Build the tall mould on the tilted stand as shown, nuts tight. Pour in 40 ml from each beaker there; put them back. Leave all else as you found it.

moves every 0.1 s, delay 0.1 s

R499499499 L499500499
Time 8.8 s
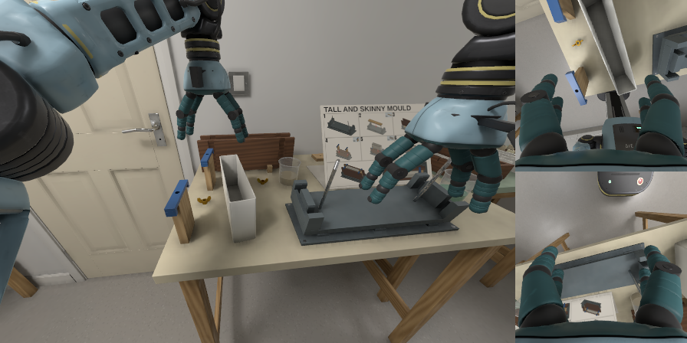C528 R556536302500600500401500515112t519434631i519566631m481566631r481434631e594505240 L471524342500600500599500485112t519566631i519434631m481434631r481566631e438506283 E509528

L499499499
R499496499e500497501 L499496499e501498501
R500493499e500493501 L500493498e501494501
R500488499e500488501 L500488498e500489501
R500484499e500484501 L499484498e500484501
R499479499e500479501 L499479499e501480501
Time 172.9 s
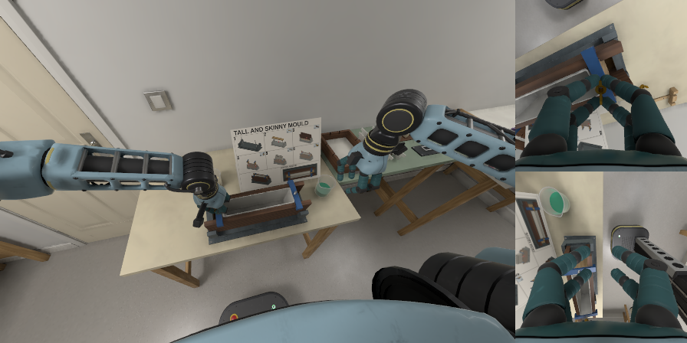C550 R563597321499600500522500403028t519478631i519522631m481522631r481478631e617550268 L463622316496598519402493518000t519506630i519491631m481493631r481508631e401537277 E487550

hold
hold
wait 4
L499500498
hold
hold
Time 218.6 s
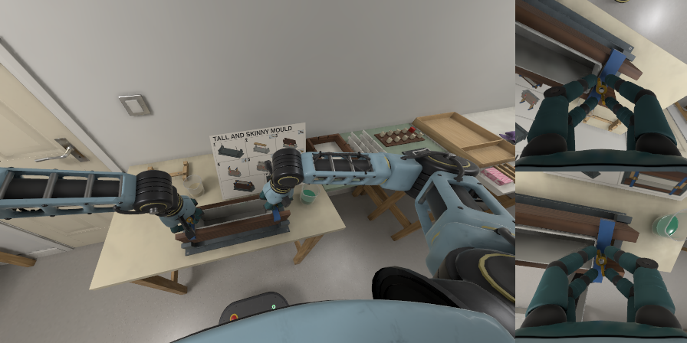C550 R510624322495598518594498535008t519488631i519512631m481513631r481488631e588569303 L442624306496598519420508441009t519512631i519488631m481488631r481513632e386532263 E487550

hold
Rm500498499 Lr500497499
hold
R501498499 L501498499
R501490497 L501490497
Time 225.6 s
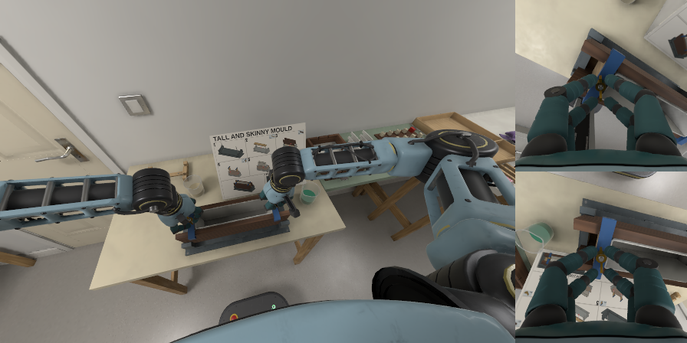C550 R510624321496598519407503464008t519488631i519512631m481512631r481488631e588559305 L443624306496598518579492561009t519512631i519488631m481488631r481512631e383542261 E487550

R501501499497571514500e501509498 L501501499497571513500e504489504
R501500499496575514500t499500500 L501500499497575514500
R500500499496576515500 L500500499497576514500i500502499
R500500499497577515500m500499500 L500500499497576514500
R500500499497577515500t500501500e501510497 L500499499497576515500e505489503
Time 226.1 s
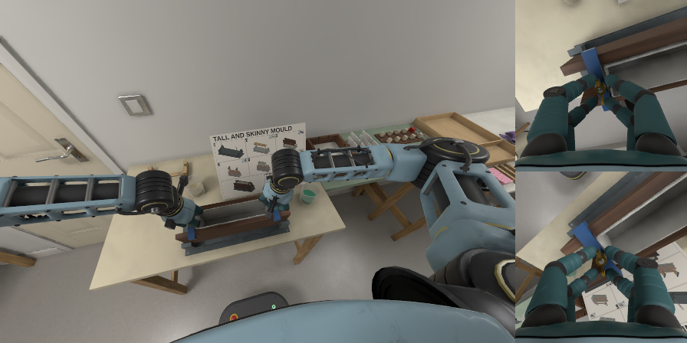C550 R510624322496598518412488546009t518486631i519512631m481514631r481488631e588562305 L443624306496598518598507482010t519512631i519486632m481488631r481513631e384539262 E487550

R501500499497577514500 L501499499497577515500
R500499499497577515500t500502501m500498500 L500499499497577515500i500502499
R500500499497577515500 L500500499497577514500i500503499
R500500499497577515500t500502500 L500500499496576514500r500499500e501497501
R500500499497576514500 L500500499496576515500i500503499
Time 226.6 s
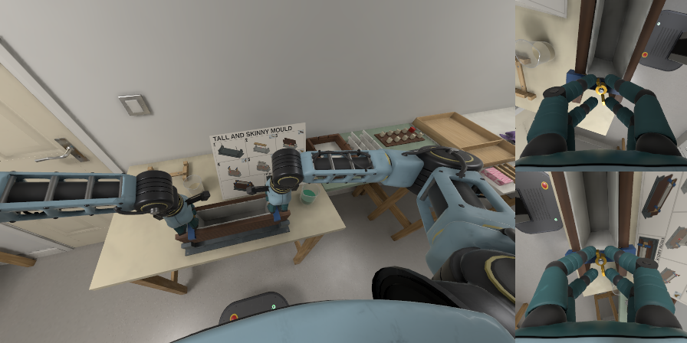C550 R510624322496598518497482598009t518487632i519512631m481513631r481488631e588566303 L442624306496598519533519408010t519512631i519487631m481488631r481514631e385535263 E487550

R500500499497576514500t501502499e500510497 L500499499497576515500r500498500
R500500499497576514500t501502499m500498499 L500499499497576515500
R501500499497573514500 L500499499497573514500i500503499
R501499499498554511500 L500500499497554510500
R501499499499532506500 L500500499498532506500r500497499
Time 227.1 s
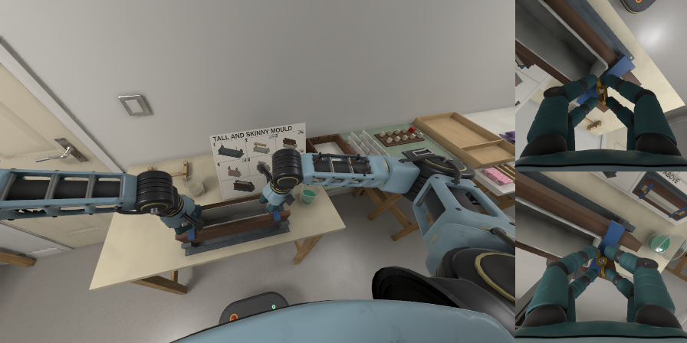C550 R510624322496598518584494554008t519488631i519512631m481513631r481488631e588571302 L442624306496598519436512424009t519512631i519487631m481488631r481514632e386533263 E487550

R500499499
R500499499500505501500
hold
hold
R501490497 L501490497
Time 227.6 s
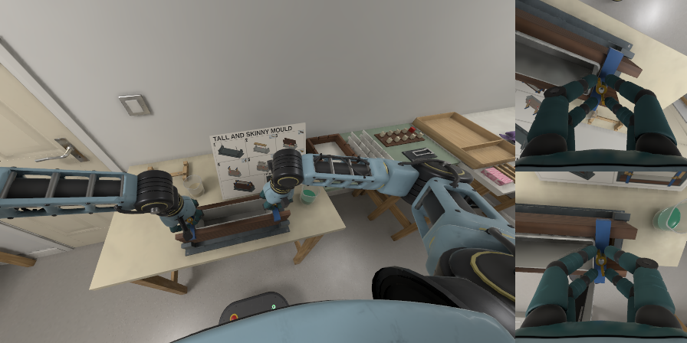C550 R510624322495598518596499529008t519488631i519512631m481512631r481488631e588573301 L442624306496598518417506444008t519512631i519488631m481488631r481513631e387532264 E487550

R501482496500496499500t499501499 L501482496501496499500
R501482496501477495500 L501481496501477496500r500497499
R501488496502455491500m500499500e500487505 L501487497502455492500i500501500
R500495497503438488500t500499500m500501500e500486505 L501495497503438488500i500499500r500501500
R500498499503429487500e499485505 L501499499503429486500i500498501
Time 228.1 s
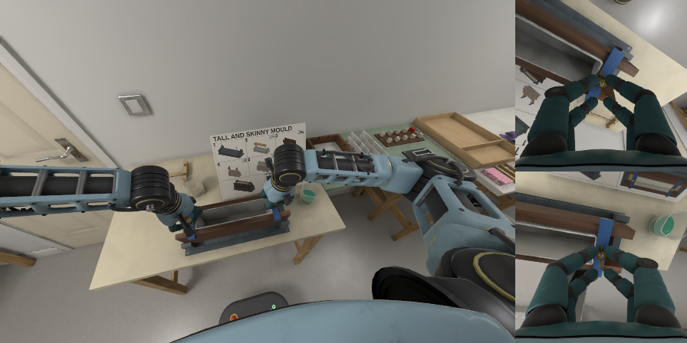C550 R510620321496598518585494553007t518489630i519512631m481512631r481488631e589569302 L443619305495598518435511425007t519512631i519489630m481488631r481511631e385532262 E487550

R500499500503426486500 L500500499504426486500
R500499499503424486500 L499500499503424486500
R500499499503424486500 L500499498504424486500e496506498
R500500498503424485500 L500499498504424485500
R500499499504424485500 L500499499504424485500
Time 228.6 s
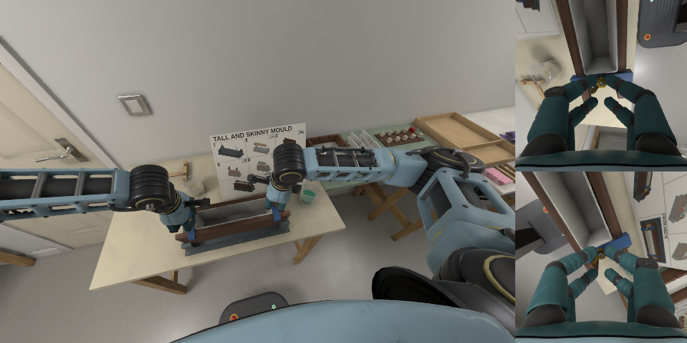C550 R510620320496598518511482598008t518488631i519512631m481513631r481488631e589566303 L443619305496598518520518404008t519512631i519488631m481488631r481512631e384534261 E487550

R500500499504424485500e499488504 L500500499504424485500
R500499499503424486500 L500500499503423485500e499507500
R501500499503424486500 L500500499503424486500
R501499499503424485500 L501500499503424486500
R501500499503423485500 L501500499503424486500
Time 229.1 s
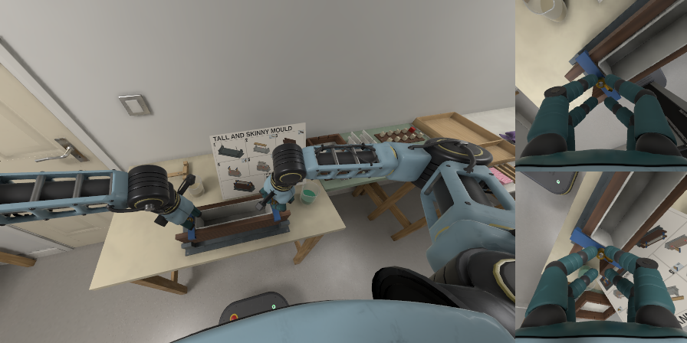C550 R510620321496598519414487550008t518488631i519512631m481513631r481488631e589560304 L443619305496598518597508478009t519512631i519488631m481488631r481512631e383538260 E487550

R500499499504423485500 L501499499504424486500e497508499
R500501499503427486500 L500501499504427486500
R499509501502447490500 L499509500503446490500
R500517502501472495500 L499518502501472495500
R499517502500509502500 L499517502500509502500
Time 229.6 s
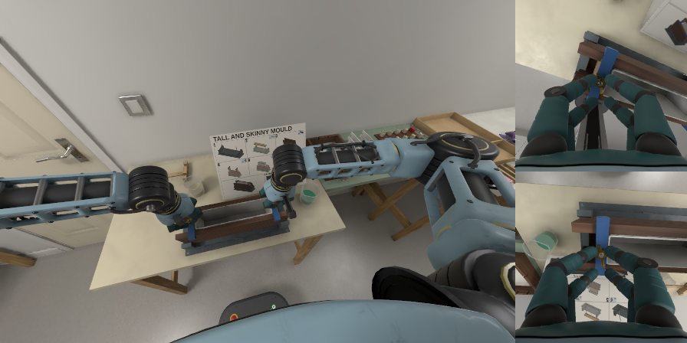C550 R510620321496598519406503466008t518488631i519512631m481513631r481488631e589558305 L443620305496598519579492560009t519512631i519488631m481488631r481512631e382541260 E487550

R500511501498540508500e498508500 L500511501498540507500e503498505
R500505500498562511500 L500504500498561511500e505491504
R500501499497572513500 L501500499497571513500
R500500498497575514500m500499500 L500500499497575514500
R500500499497576515500t500501500 L500500499497576515500i500502499
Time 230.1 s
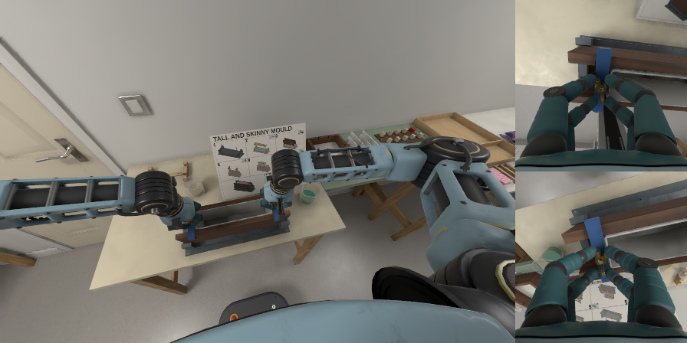C550 R510625322496598519401495509009t518487631i519512631m481513631r481488631e588562305 L442624306496598519598500522010t519512631i519486632m481488631r481513631e383540262 E487550

R501500499497576515500 L500500499497576515500
R501500499497576515500e501511497 L500500499497576514500e506489504
R500500499497577515500m500498500 L501499499497576514500i500503499r500499500
R500500499497577515500 L501499499496577514500
R500499499497577515500 L501499499497577515500
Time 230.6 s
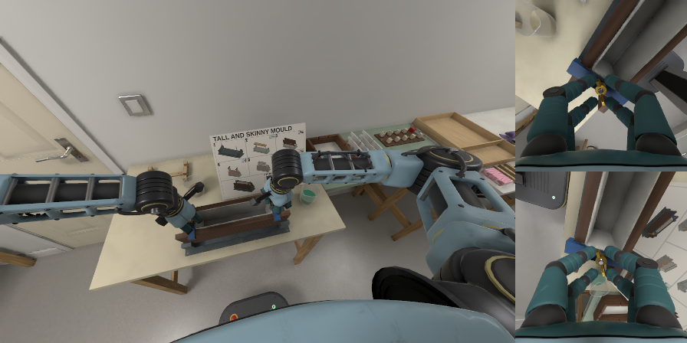C550 R510624322496598518467481593009t518487631i519512631m481513631r481488631e588567303 L442624306496598519561517422010t519512631i519486631m481488631r481514631e385536263 E487550

R500500499497577515500t501502500e500511496 L500500499497577515500i500503499e502498502
R501500499496576515500 L500500499497576515500r500498499
R500500499497576515500 L500500499496576515500i500503499
R500500499497577514500 L500499499496576515500r500497499
R500500499497573513500m500498499e499513496 L500499499496573514500i500503499
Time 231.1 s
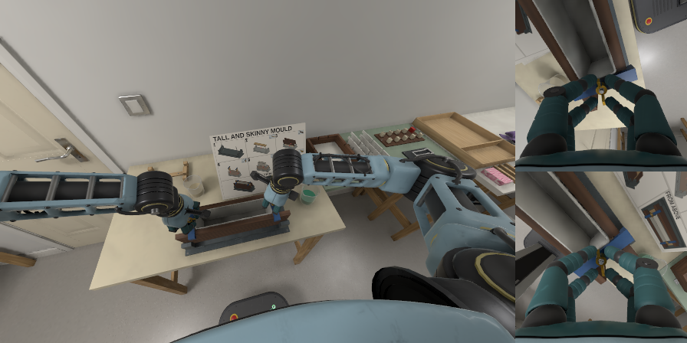C550 R510625322495598518565489576008t519487631i519512631m481513631r481488631e588572301 L442625306496598519462515409009t519512631i519487631m481488631r481514631e386534264 E487550

R500500499497554510500t500501500 L500499499498554510500
R500499499499532506500 L500499499499532506500r500497499
R500499499
Rt499501499
Lr500496499
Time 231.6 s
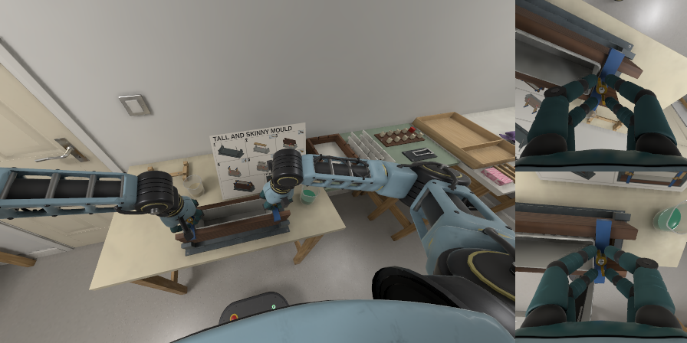C550 R510624322495598518596499528008t519488632i519512631m481513631r481488631e588574301 L442624306496598519418507444008t519512631i519488631m481488631r481513631e387533264 E487550

hold
R500498498 L500498499i500501499
R501490497 L501490497
R501482496500496499500 L501482496500496499500
R501482496501477496500 L501482496501477496500
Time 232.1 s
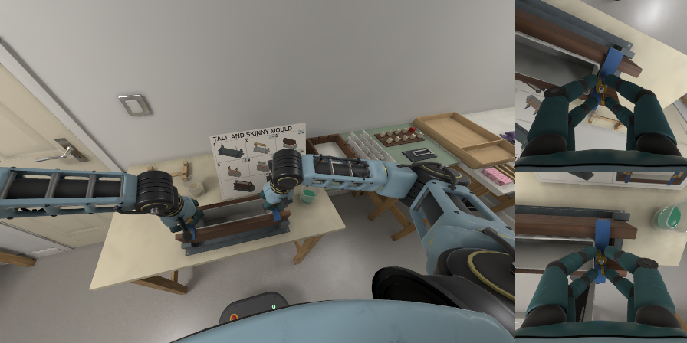C550 R510624321495598518596499527008t518488631i519512631m481513631r481488631e588574300 L442624306495598519417507445008t519512631i519488630m481488631r481512631e387532263 E487550

R501488496502455492500 L501488497502455491500i500500501
R501495498503438488500t500499500m500501500e501487505 L500495497502438488500i500499501r500501500
R500498499503429486500e500486505 L500499498503429486500r500502500e498506498
R500499499503426485500 L500500499503426486500
R500499499503424485500 L500500499503424486500i500499500
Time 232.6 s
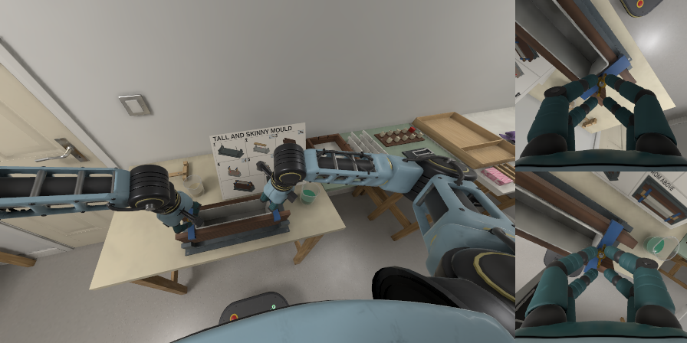C550 R510619321495598519567489573008t518488631i519512631m481512631r481488631e588570302 L443619305496598518459515410008t519512631i519488631m481488631r481511631e385532261 E487550

R501500499503424486500 L500499499504424486500
R501500499503424486500e501488503 L501499499504424486500
R501500499503424486500 L500499499504424486500
R500499499503424486500 L500500499504424485500e498508499
R500499499504424485500 L500500499504424485500
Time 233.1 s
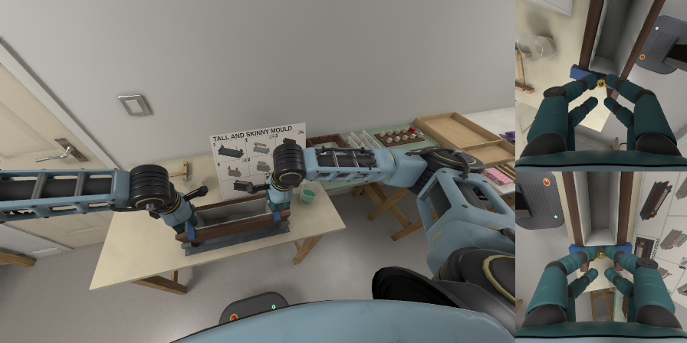C550 R510620321496598518471481594009t518487631i519512631m481513631r481488631e589566303 L443619305496598518557517420009t519512631i519487631m481488631r481512631e384535261 E487550

R500499499504424485500 L500500498504424485500
R500499499503424485500e499488503 L500500498503423485500e498508498
R500499499503424485500 L500500498503423486500
R500500499503424485500 L501499499503423486500
R500501499503427486500 L500501499503428487500
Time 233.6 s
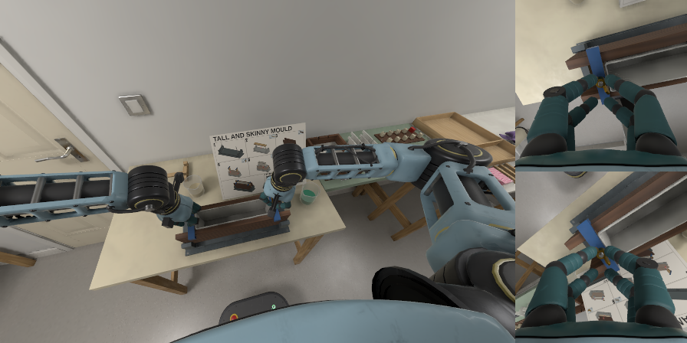C550 R510620321496598519401494513009t518487631i519512631m481513631r481488631e589561305 L443620305496598518598500519009t519512631i519487631m481488631r481512631e382539260 E487550

R500509501502446490500 L500509501503447490500
R500518502501468494500 L499518502502469494500e501510504
R499517502 L500517502501486497500
L500511501
hold
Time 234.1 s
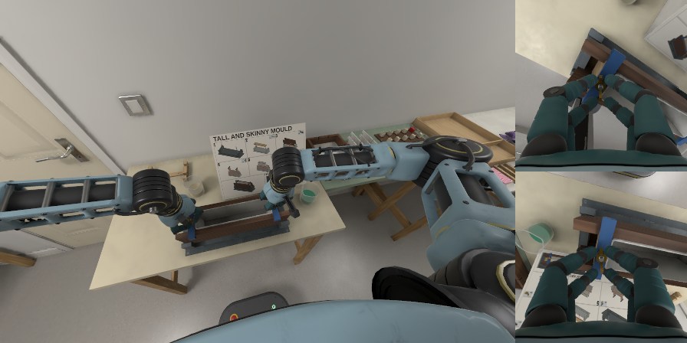C550 R510624322496598519410504457009t518487631i519512631m481513631r481488631e588561305 L443623306496598519573490568009t519512631i519487631m481488631r481512631e382542261 E487550

hold
hold
R500500499500521504500t500504500i500495500m500496500r500505500 L500500499499522504500t500495500i500505500m500504500r500496500
R500500499499541508500e501505499 L500500499498545509500
R500500499498559511500t500504500i500495500m500496500r500505500 L500499500498563512500t500495500m500504500
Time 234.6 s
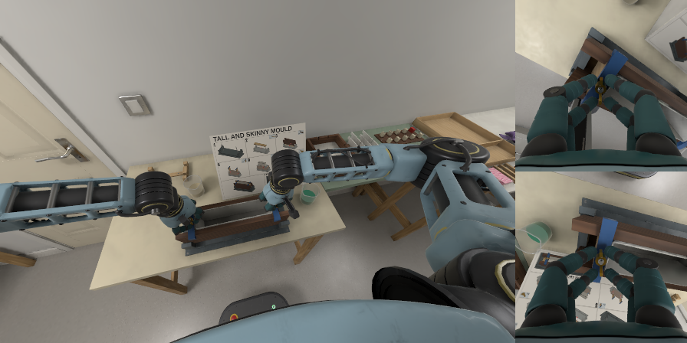C550 R510625322496598519409504459008t518488631i519512631m481512631r481488631e588562305 L442625306496598519574490567008t519512631i519488631m481488631r481512631e382543261 E487550

R501500499497566513500t500499500i500495500m500501500r500505500 L501499499497571514500t500495500i500500499m500505500r500501500e506488505
R501500499497568513500t500504498i500494497m500493497r500506497 L500499499497574514500i500499500
R501500499497569513500t500513494i500482490m500480490r500518490 L500500499497575514500t500499499i500504498m500501499r500498499
R500500499497570513500t500522488i500473481m500468480r500527481e500509498 L500499500497575514500t500492495i500518492m500512493r500484493
R500499499497570514500t500522487i500471479m500467478r500528480 L500500499497575514500t500484491i500530484m500523486r500472485
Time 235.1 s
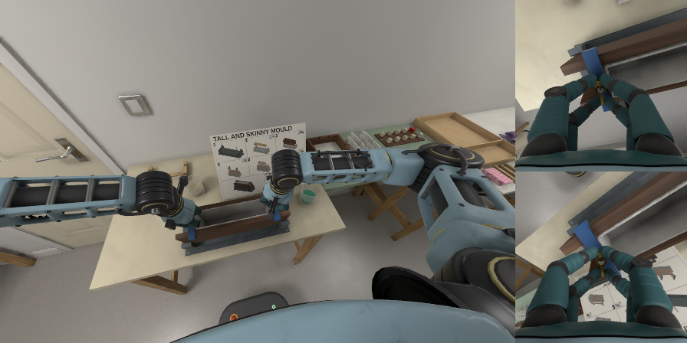C550 R510625322496598519413488548000t518491630i519505630m481510631r481495630e588566304 L442625306496598519596509473002t519506631i519488632m481493631r481511631e384538262 E487550

R500499499497570514500i500472480r500528480 L501499499497575514500t500479487i500534478m500530479r500466478e506488504
R500498499497569514500t501520488m500469479 L501499499497575514500m500529480r500468479
R500498499497569513500 L501498499497575514500i500532479
R500498499497570513500 L501498499497575514500e503498502
R500498499497570513500e500510497 L501498500497575514500
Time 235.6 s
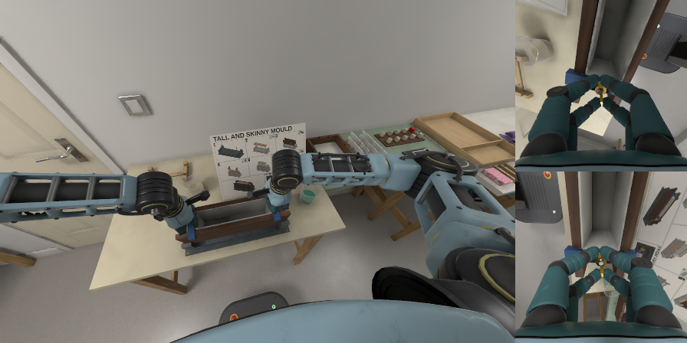C550 R510625322496598518481482596000t518491630i519505630m481509630r481495630e588569302 L442625306496598518536519409000t519505630i519491631m481494630r481508630e385535263 E487550

R500498499498567513500 L501498500497572514500
R500498499499549510500 L501498500498553510500
R500498499499529506500 L501498499499532506500
hold
Li500533478m500527481
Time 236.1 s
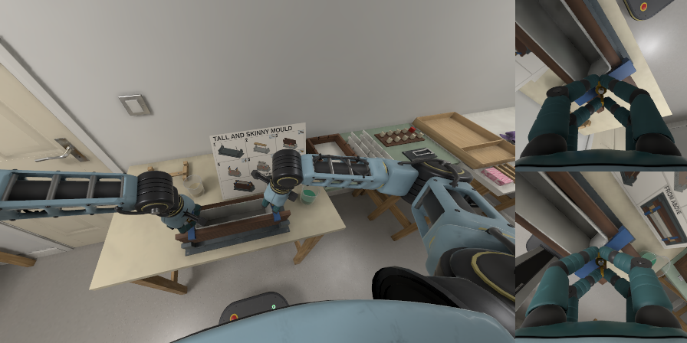C550 R510625322496598518555487583000t519490630i519504630m481509631r481495630e588572301 L442625306496598518455514412000t519504630i519491631m481495630r481509631e386534263 E487550

Rt500521489i500474482r500527482
hold
R500498499500503501500 L501498499500503500500
R500498499500514503500 L501498499499511502500
R500498499499527505500 L501498499499522504500
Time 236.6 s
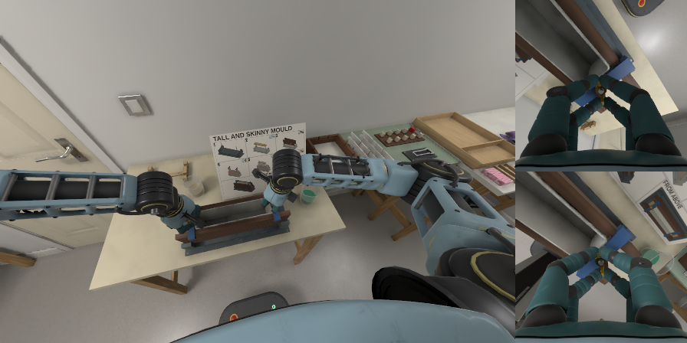C550 R510625321496598518559488580000t518490630i519504629m481510631r481496630e588573301 L442625306496598518451514414000t519504630i519490631m481496629r481509631e386534263 E487550

R500498499499537507500 L501498499499530506500
R500498499499542508500 L501498499499534506500m500526482r500467477
R500498499499544508500t501522488i500475483m500467478r500525483e499506498 L501498499499536507500
R500498499498543508500 L501498499498535507500t500482489i500534477m500525483
R501498499499532506500i500476484m500465477r500523484 L501498499499527505500
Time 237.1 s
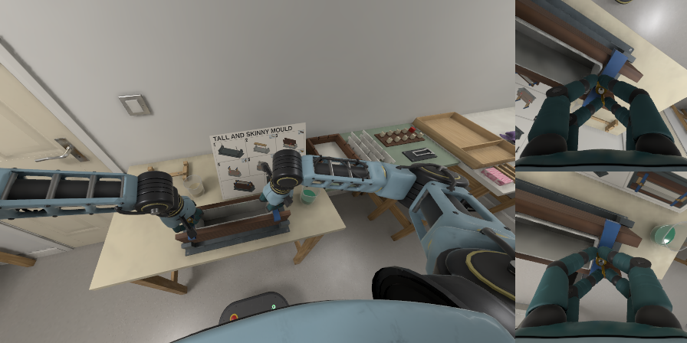C550 R510625322496598518592497540000t518489631i519503629m481512631r481498629e588575300 L442625306495598518419507442000t519503629i519489631m481497629r481511631e387533264 E487550

R501498499499520504500
Lm500523485
Ri500479485r500521485
hold
Ri500480486m500463476r500520486 Lt499484490i500536476m500522485r500463476
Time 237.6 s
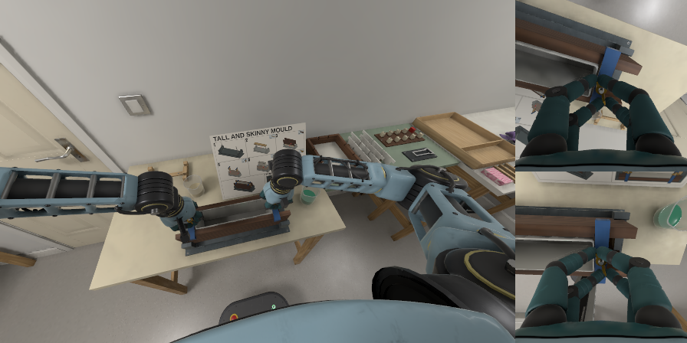C550 R510625321496598518597500526000t518487631i519502629m481513631r481498629e588576300 L442625306496598519412505452000t519503629i519488631m481498629r481512631e387532264 E487550

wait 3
R501498499
hold
Rt502525486i500480487m500463475r500519487
hold
hold
Rt501513494i500490494m500479490r500510494 Lt500485491m500521486r500463475
Rt499500500i500500499m500501500r500501500
Rt500498500i500502500m500502500r500498500
R501498499
R501494498
R502485496
R502481496501489498500t500502500
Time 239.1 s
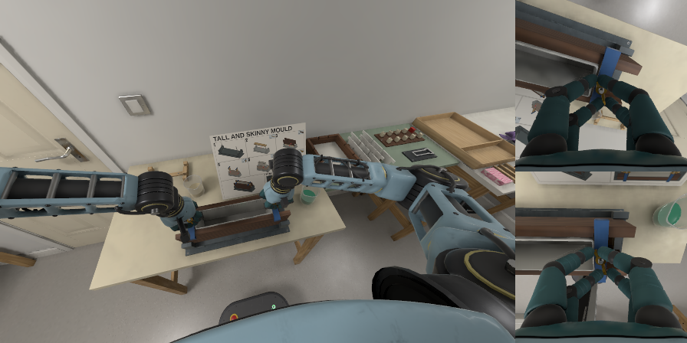C550 R510623321496598518597500524003t517484631i519504629m481516632r481496629e588576300 L442625306496598519412505452000t519503629i519488631m481498629r481512631e387532264 E487550

R501485496502467494500t500502499m500498499 Li500537475r500463474
R501492497503446490500t500503500i500506501m500497500r500494501
R501497498503433487500t501502500i500507502r500493502e500485506
R501499499503427486500i500507502m500498500r500493502
R501499499503426486500i500505501r500495501
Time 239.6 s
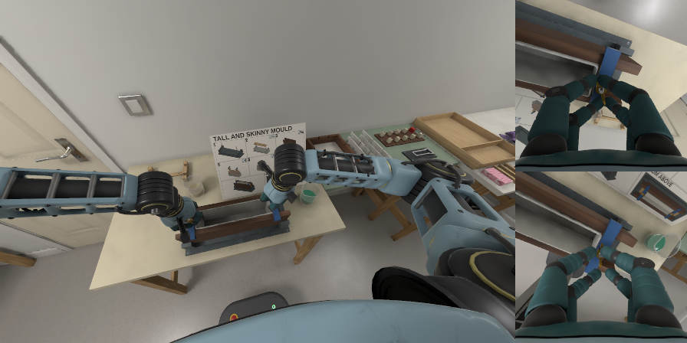C550 R511619321496598519570490570005t518487631i519508630m481513631r481492630e589573301 L442625306496598519412505452000t519503629i519489631m481498629r481512631e387532264 E487550

R501500499503425486500
R501499499503425486500 Lt499486492m500520487r500462473
R500499499503424486500
R500500499503424485500e499487505
R500500499504424485500
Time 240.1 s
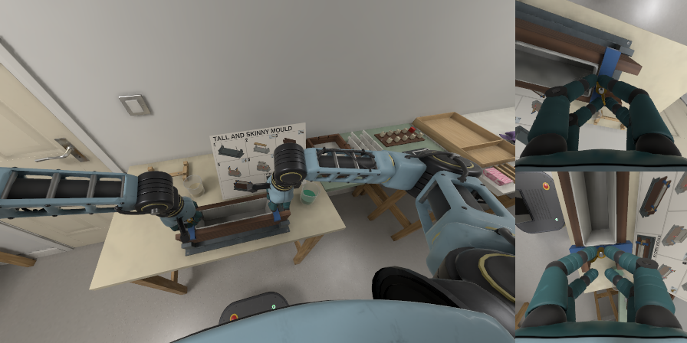C550 R511619321496598518476481595008t518487631i519512631m481513631r481488631e589568302 L442625306496598519412505452000t519503629i519489631m481498629r481512631e387532264 E487550

R501500499504425486500
R501499499503425486500
R501499499503425486500
R500499499503424485500e499488504
R501500499503424485500
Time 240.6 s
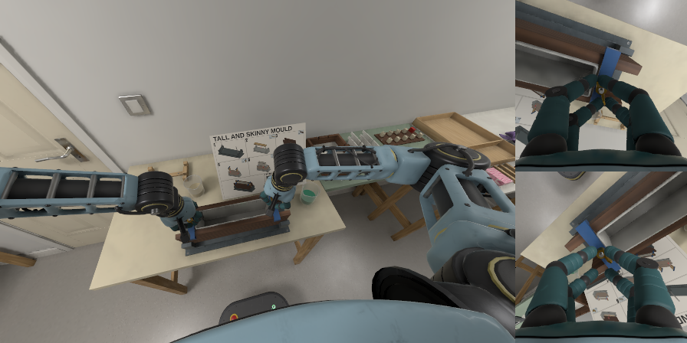C550 R511619321496598519405490529008t518487631i519512631m481513631r481488631e589564304 L442625306496598519412505452000t519503629i519489631m481498629r481512631e387532264 E487550

R500505500503436488500
R500514502502458492500
R500518502 Li500537474m500519488r500462472
R500514502
hold
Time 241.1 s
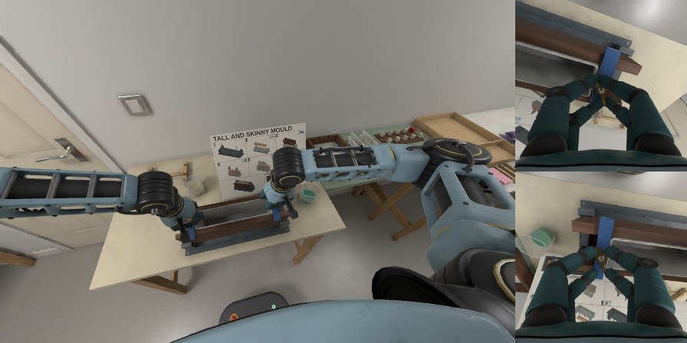C550 R510623321496598519407503463009t518487631i519512631m481513631r481488631e589562304 L442625306496598519412505452000t519503629i519489631m481498629r481512631e387532264 E487550

hold
hold
Rm500498499
Lt500487493
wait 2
R500501499
hold
Rm500497499
R501500500t501501499
